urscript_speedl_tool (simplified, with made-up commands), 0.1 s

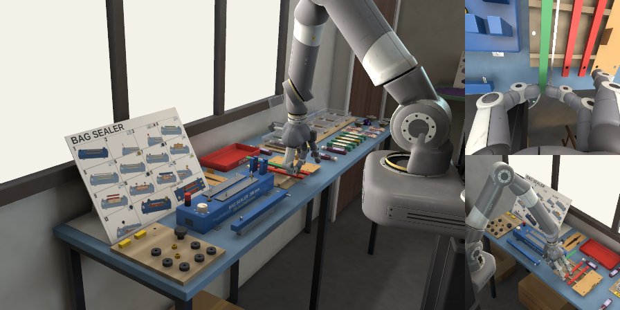R 229 534 1356, 8 99 12, 56 -14 82, 6, tips 0 -16 158, 30 100 174, 0 13 160, -30 104 172. Base. Camera 595, 1 34 94, 100 -3 0

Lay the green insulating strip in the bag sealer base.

speedl(in_tool([0.000, 0.000, 0.000, 0.00, 0.00, 0.00]), a=5)
rq_move(255)
set_thumb([0.000, 0.000, 0.000])
set_index([0.000, -0.017, 0.009])
set_middle([0.000, 0.000, 0.000])
set_ring([0.000, -0.018, 0.005])
set_base([0.000, 0.000, 0.00])
